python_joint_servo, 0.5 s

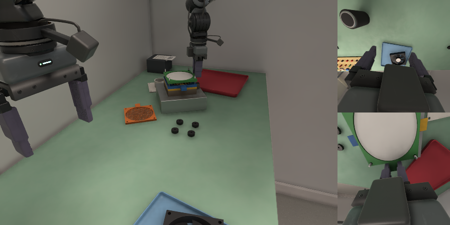R joints 61 61 -96 115 -66 -26 97, 334 -294 133, 0 0 -100, 67 -75 0, 21. L joints -58 87 42 139 -80 -14 135, 251 390 269, 0 0 -100, 0 -100 0, 94. Torso joints 745. Base. Camera -49 530 453, 47 -73 -50, -84 -54 -2
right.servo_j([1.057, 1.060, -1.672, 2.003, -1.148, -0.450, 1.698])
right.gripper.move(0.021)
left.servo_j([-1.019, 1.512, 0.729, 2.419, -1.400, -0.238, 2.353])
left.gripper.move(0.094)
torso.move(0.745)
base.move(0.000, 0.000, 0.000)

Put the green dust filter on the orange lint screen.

right.servo_j([1.210, 0.946, -1.675, 1.990, -1.280, -0.348, 1.612])
right.gripper.move(0.000)
left.servo_j([-1.019, 1.512, 0.729, 2.420, -1.400, -0.238, 2.355])
